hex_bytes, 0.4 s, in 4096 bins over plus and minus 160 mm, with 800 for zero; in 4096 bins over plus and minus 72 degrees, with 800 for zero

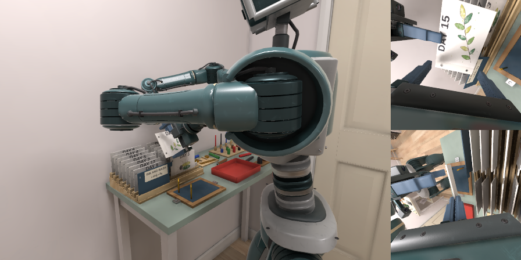R -109 215 927, 43 82 -38, -61 58 54, 2. L -100 239 843, -62 57 54, 42 82 -38, 110. Base. Camera 452, 0 23 97, 100 1 0

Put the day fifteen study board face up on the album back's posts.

800800800800800800FFF81F7EF8BE800800800000800800800
